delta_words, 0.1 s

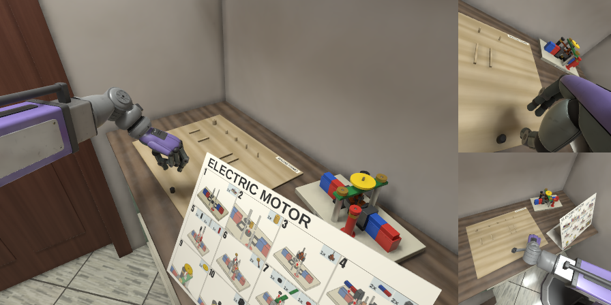R -178 470 621, 0 100 0, 100 0 -7, 28, tips 15 26 122, 24 69 123, 6 69 122, -9 31 79, -19 33 70. Base. Camera 584, -2 57 82, 100 3 0

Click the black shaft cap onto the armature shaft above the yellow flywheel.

R left 16 down 41 away 4 tipaway 0 open 1t500500500i500500500m500500500r500500500l500500500
